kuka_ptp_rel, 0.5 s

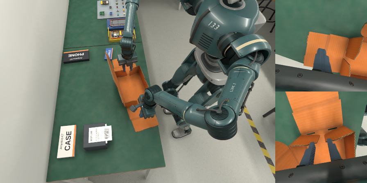R joints 93 25 -119 94 -91 61 -25, 462 -102 80, 3 1 -100, -100 -6 -3, 32. L joints 98 47 -125 110 -110 57 -105, 455 220 91, 23 1 -97, 6 -100 0, 0. Torso joints 445. Base. Camera 566 575 952, -12 -50 -86, -97 24 0

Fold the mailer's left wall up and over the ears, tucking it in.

R: PTP_REL {A1 -1.08, A2 -0.53, A3 -0.47, A4 -0.93, A5 -0.64, A6 -0.94, A7 0.07}
R: GRIP(12.9)
L: PTP_REL {A1 -9.57, A2 1.69, A3 1.59, A4 -15.96, A5 14.00, A6 -0.55, A7 -22.61}
SET_torso({t1 1.5})
